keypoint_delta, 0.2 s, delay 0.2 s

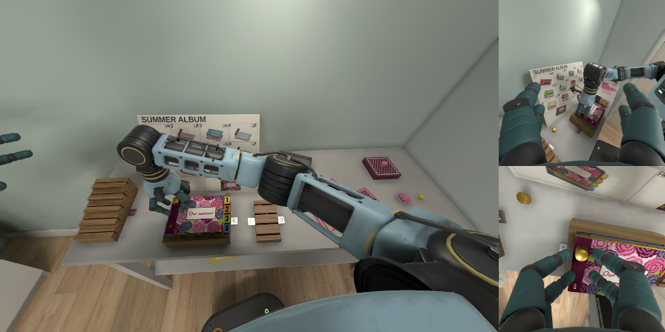R -219 476 262, 3 100 -9, 97 -1 23, 27, tips 18 -21 131, 19 22 131, -19 18 130, -19 -18 130. L -426 228 213, 83 15 53, 55 -26 -79, 112, tips 19 66 131, 19 -66 131, -19 -66 131, -19 66 131. Base. Head -20 49. Camera 566, 0 75 66, 100 0 0

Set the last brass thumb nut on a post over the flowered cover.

R501491500495501498503501500t500499500i500501500m500503501r500497501 L500500500500500500500500500 B500500500
